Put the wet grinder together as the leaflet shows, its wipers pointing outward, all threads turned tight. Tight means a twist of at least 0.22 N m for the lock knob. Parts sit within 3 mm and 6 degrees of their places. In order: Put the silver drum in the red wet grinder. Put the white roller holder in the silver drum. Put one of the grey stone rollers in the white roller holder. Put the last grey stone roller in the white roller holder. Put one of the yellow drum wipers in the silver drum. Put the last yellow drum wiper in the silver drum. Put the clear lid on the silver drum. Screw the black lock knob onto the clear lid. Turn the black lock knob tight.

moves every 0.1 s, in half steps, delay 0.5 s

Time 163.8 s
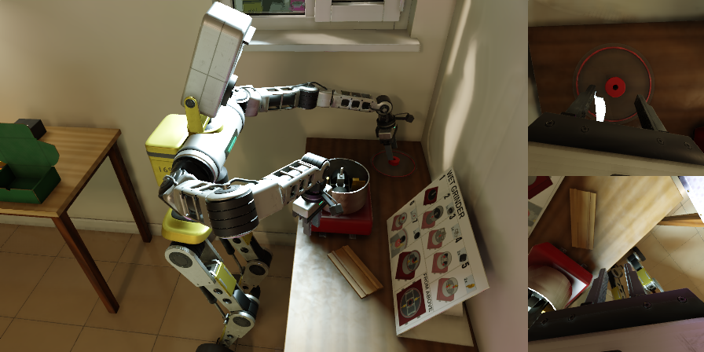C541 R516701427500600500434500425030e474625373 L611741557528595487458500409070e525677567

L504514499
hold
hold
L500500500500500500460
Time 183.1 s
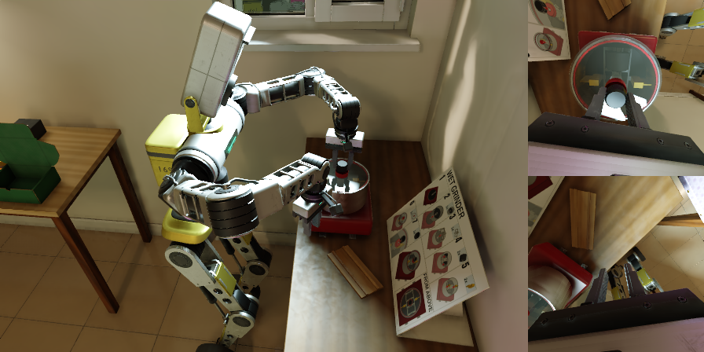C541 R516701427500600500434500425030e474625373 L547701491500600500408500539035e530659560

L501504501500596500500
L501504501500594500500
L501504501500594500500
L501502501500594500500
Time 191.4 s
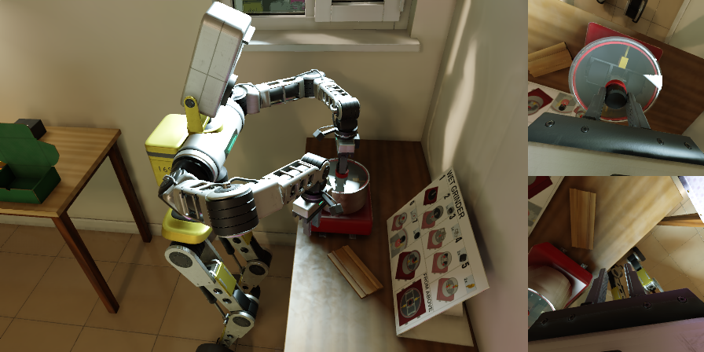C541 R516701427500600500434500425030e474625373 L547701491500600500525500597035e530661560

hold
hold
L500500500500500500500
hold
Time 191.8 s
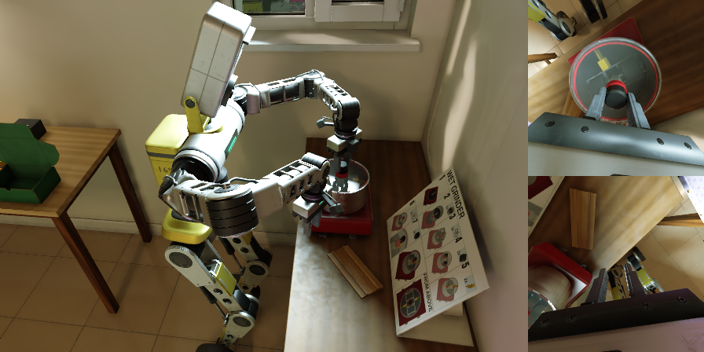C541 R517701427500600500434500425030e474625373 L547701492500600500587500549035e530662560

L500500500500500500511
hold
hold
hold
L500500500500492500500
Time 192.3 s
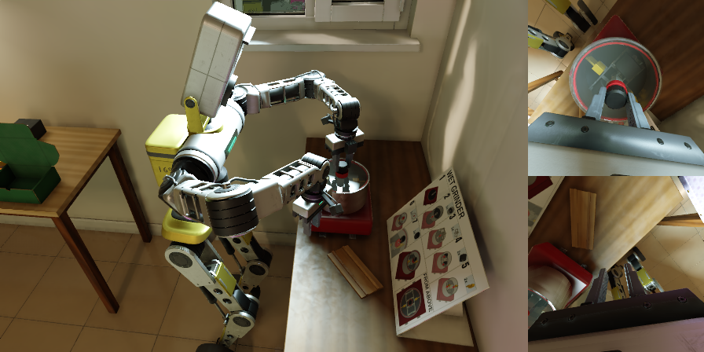C541 R517701427500600500434500425030e474625373 L547701492500600500592500539035e530662560

L500500500500454500500
L500500500500412500500
L500500500500394500500
L500500500500390500500
L500500500500390500500
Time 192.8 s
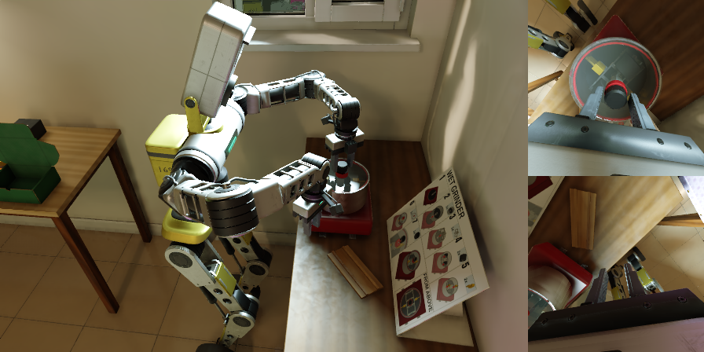C541 R517701427500600500434500425030e474625373 L547701492500600500592500540046e530662560

L500500500500390500500e500494500
L500500500501390499500
L500500500501392499500
L500502500500392500500
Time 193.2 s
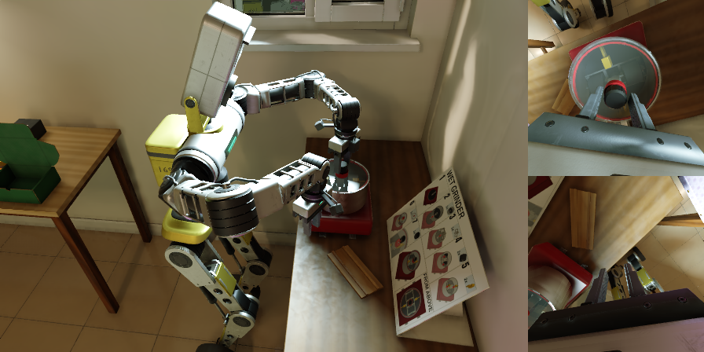C541 R517701427500600500434500425030e474625373 L547701492500600500549500587046e530662560

L500500500499390499500
L500500500499390499500
L500500500500390500500
L500500500500390500500e501494499
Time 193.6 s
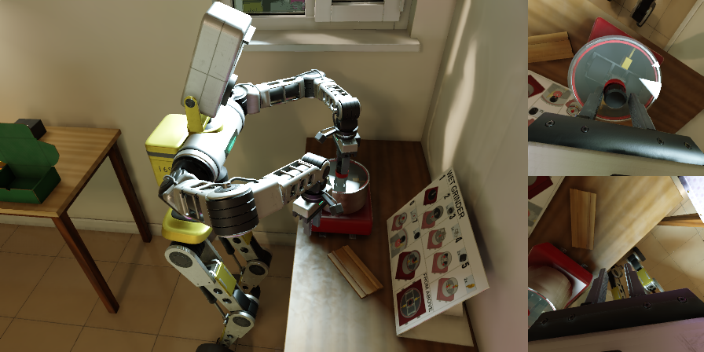C541 R517701427500600500434500425030e474624373 L547701492500600501468499595046e530661560

L500500500500390500500
L500500500500390500500
L500500500500392500500
L500500500500392500500
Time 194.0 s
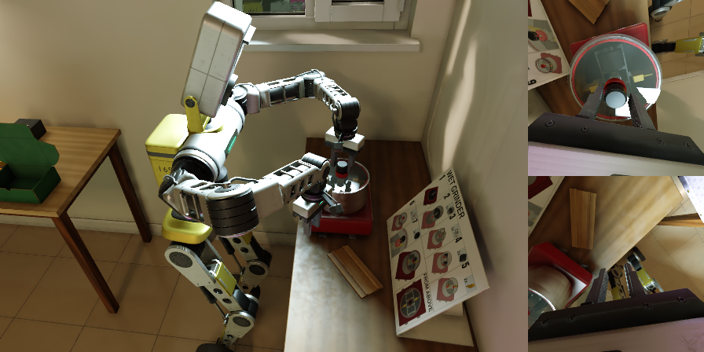C541 R516701427500600500434500425030e474625373 L547701492500600500409500540046e530661560

L500500500500390500500
L500500500500390500500e497490503
L500500500500390500500
L500500500501390499500
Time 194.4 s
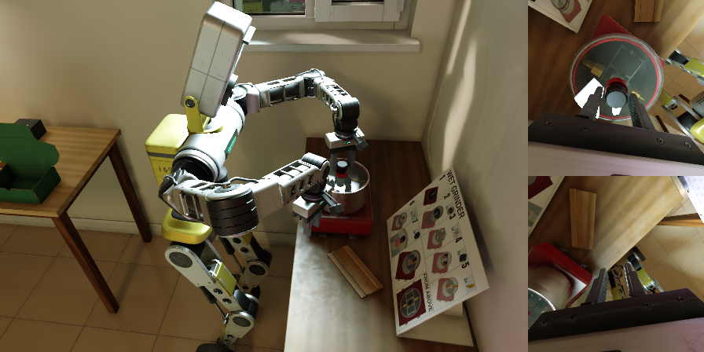C541 R516701427500600500434500425030e474625373 L547701492500600500405500469046e530660560

L500500500500390500500
L500500500500392500500
L500500500500392500500
L500500500500390500500
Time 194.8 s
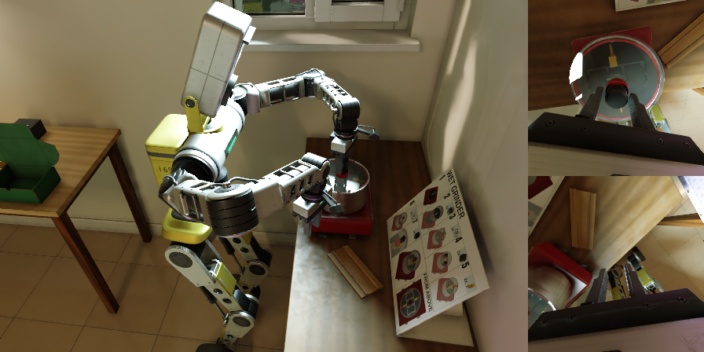C541 R517701427500600500434500425030e474625373 L547701492500600500468500405046e530659560

L500500500500390500500
L500500500500390500500
L500500500500398500500
L500500500500436500500
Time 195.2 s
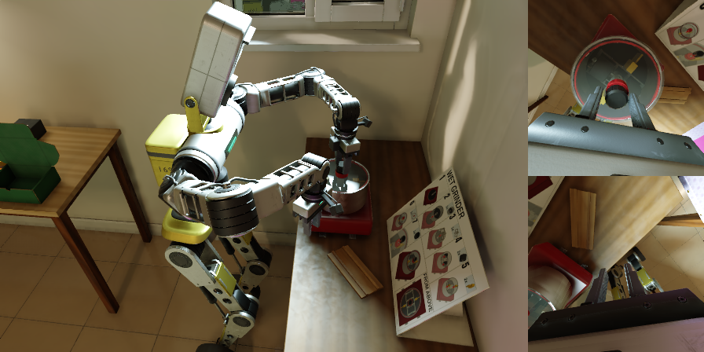C541 R517701427500600500434500425030e474625373 L547701492500600500539500408046e530659561

hold
hold
L500500500500500500460
L500500500500500500460
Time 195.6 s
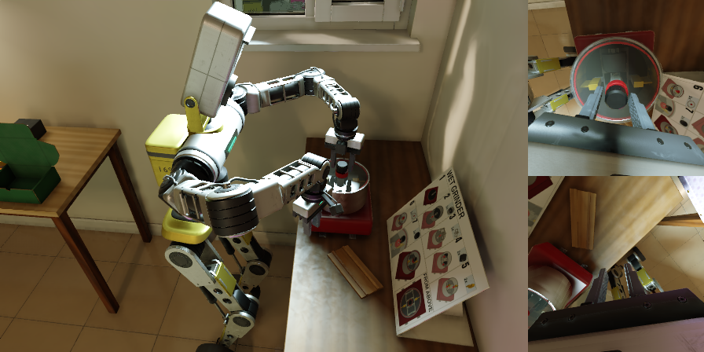C541 R517701427500600500434500425030e474625373 L547702492500600500595500467046e530659561

L500500500500500500465
hold
hold
hold
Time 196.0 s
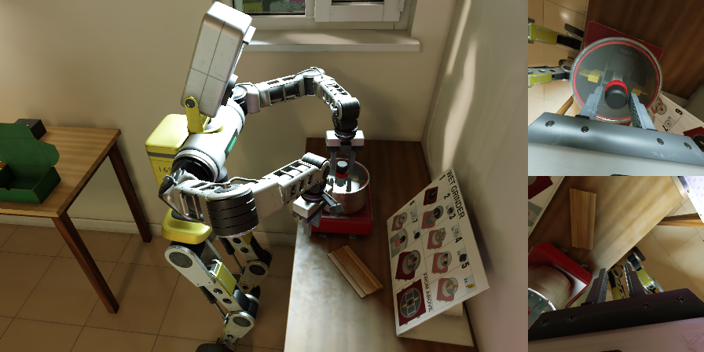C541 R517701427500600500434500425030e474625373 L547702492500600500600500495046e530659561

L500500500500546500500
L500500500500594500500
L500500500500610500500
L500500500500608500500
L500500500500608500500e500498500
L499500501500610500500
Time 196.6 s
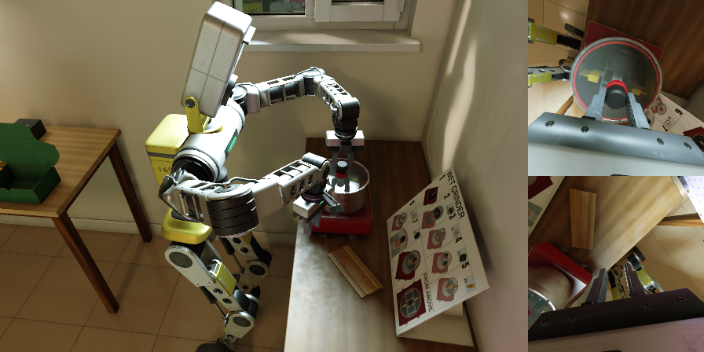C541 R517701427500600500434500425030e474625373 L547702492500600500600500491035e530659561

L499500501500610500500
L499500501500610500500
L499500501500610500500
L499500501500610500500
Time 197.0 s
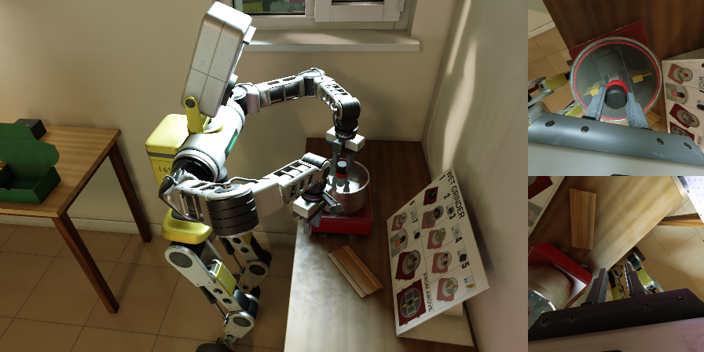C541 R517701427500600500434500425030e474624373 L547702492500600500562500421035e530660560

L499500501500610500500
L499500504500610500500
L499500504500610500500
L499500504500610500500e500496503
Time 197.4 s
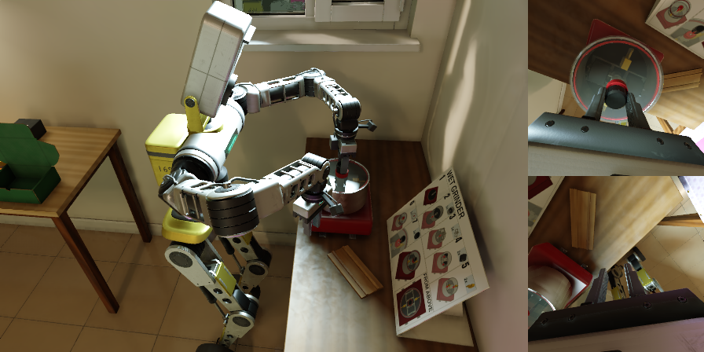C541 R517701427500600500434500425030e474624373 L547702491500600500483500401035e530660560

L500500503500610500500
L500500503500610500500
L501500504500610500500
L501500504500610500500
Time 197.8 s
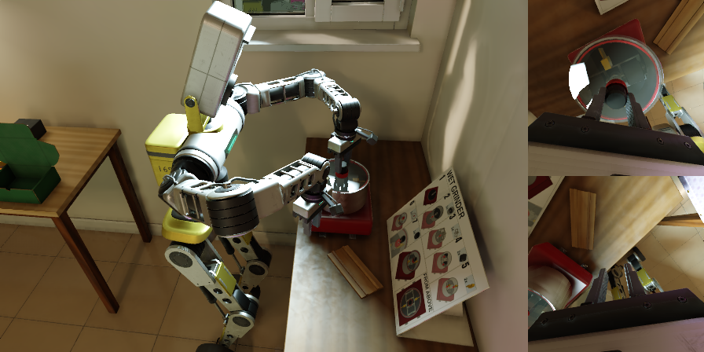C541 R517701426500600500434500425030e474624373 L547702491500600500416500446035e530661560

L501500504500608500500
L501500504500608500500
L501500504500610500500
L503500503500610500500
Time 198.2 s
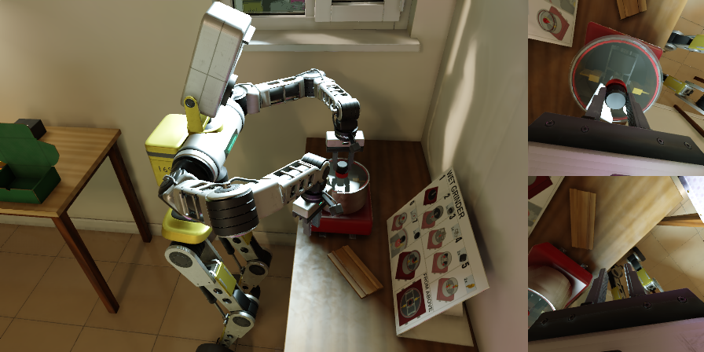C541 R516701427500600500434500425030e474624373 L547702491500600500401500516035e530661560

L503500503500610500500
L503500503500610500500
L503500503500608500500e500496500
L501500501500608500500
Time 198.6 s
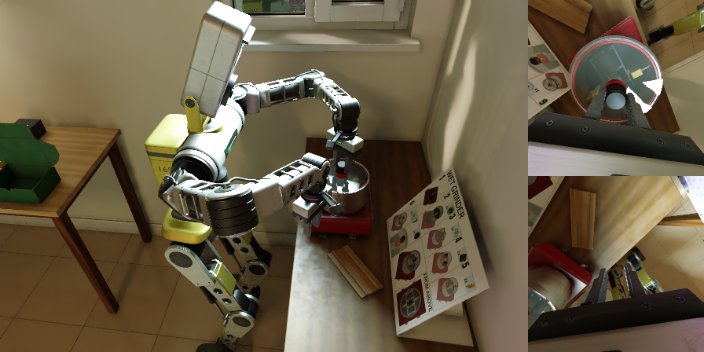C541 R516701427500600500434500425030e474624373 L547702491500600500445500584035e530661560

L501500501500610500500
L501500501500602500500
L501500501500564500500
hold
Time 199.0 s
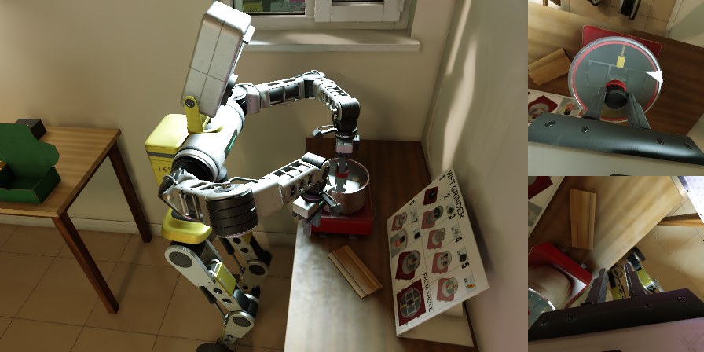C541 R516701427500600500434500425030e474624373 L547702491500600500526500597035e530662560

hold
L501500501500500500500
hold
L500500500500500500511
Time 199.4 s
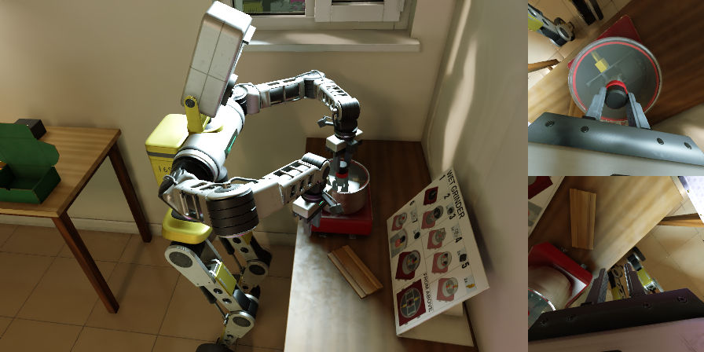C541 R516701427500600500434500425030e474624373 L547702492500600500588500548035e530662560

hold
hold
hold
L500500500500492500500
L500500500500454500500
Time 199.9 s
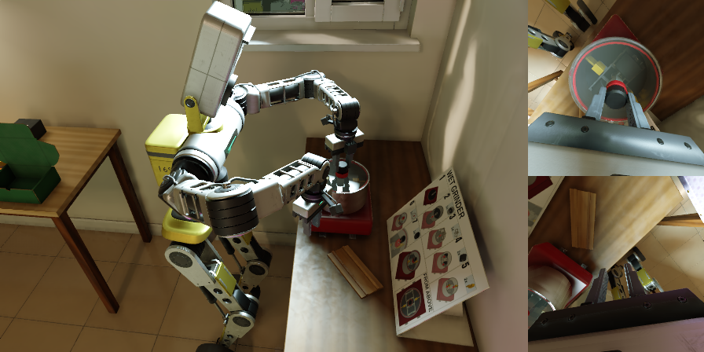C541 R516701427500600500434500425030e474624373 L547702492500600500592500539035e530662560

L500500500500412500500
L500500500500394500500
L500500500500392500500
L500500500500390500500e501490499
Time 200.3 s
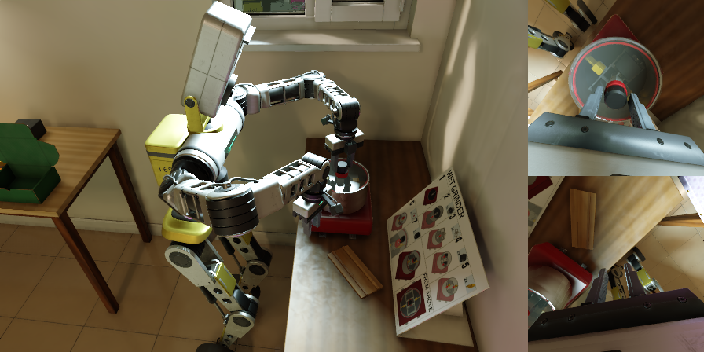C541 R517701427500600500434500425030e474624373 L547702492500600500591500541046e530662560

L500500500500390500500
L500500500500390500500
L500500500500390500500
L500500500500390500500
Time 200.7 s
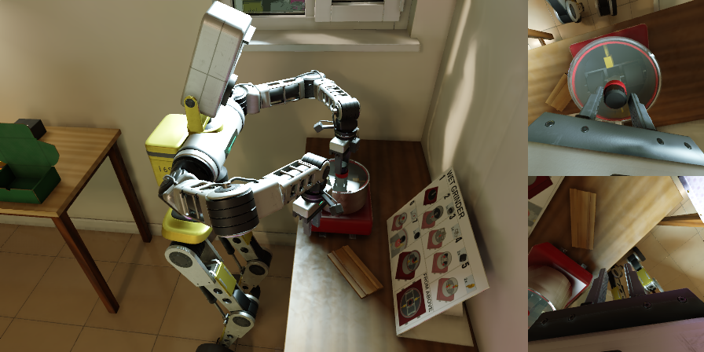C541 R517701427500600500434500425030e474624373 L547702492500600500540500592046e530662560

L500500500500392500500
L500500500500392500500
L500500500500390500500
L500500500500390500500
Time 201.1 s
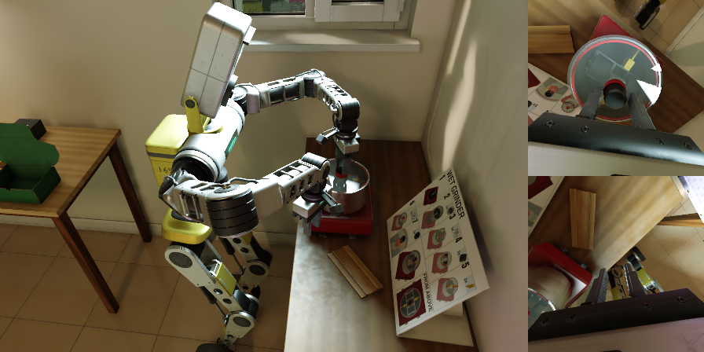C541 R516701427500600500434500425030e474625373 L547702492500600500468500595046e530661560

L500500500500390500500
L500500500500390500500
L500500500501390499500
L500500500501390499500e497490503
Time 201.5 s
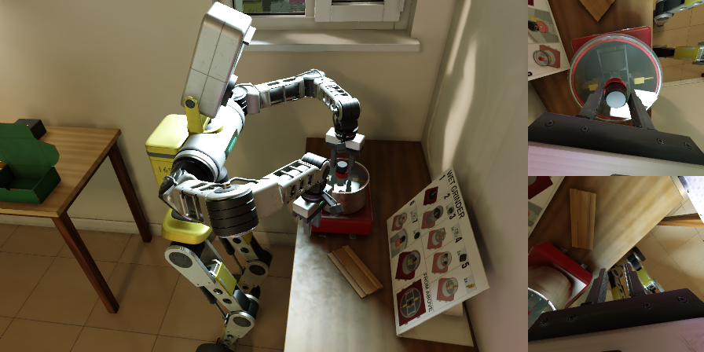C541 R517701427500600500434500425030e474625373 L547702492500600500409500541046e530661560

L500500500500392500500
L500500500500392500500
L500500500500390500500
L500500500500390500500
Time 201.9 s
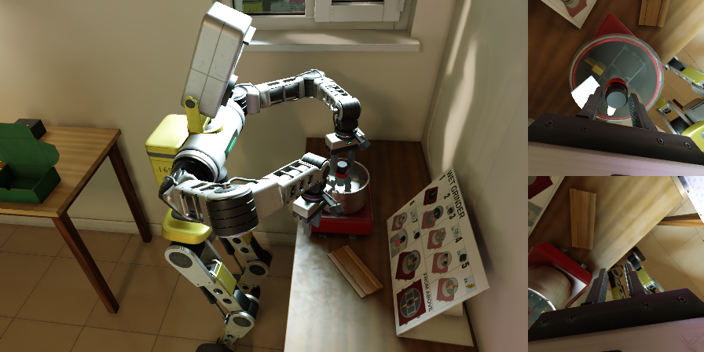C541 R517701427500600500434500425030e474625373 L547702492500600500413500450046e530661560

L500500500501390499500
L500500500501390499500
L500500500500390500500
L500500500500390500500
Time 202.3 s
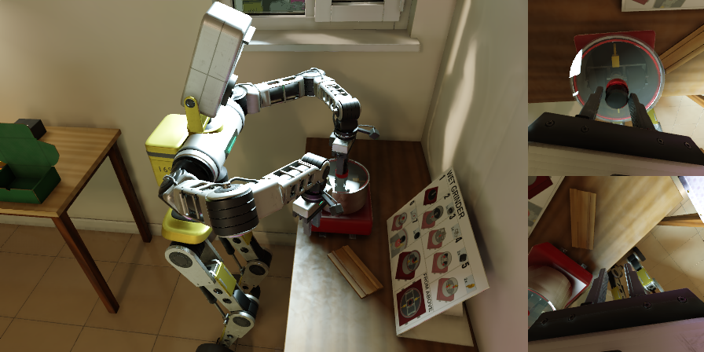C541 R517701427500600500434500425030e474625373 L547702492500600500478500402046e530660560

L500500500500392500500
L500500500500392500500
L500500500500398500500
L500500500500436500500
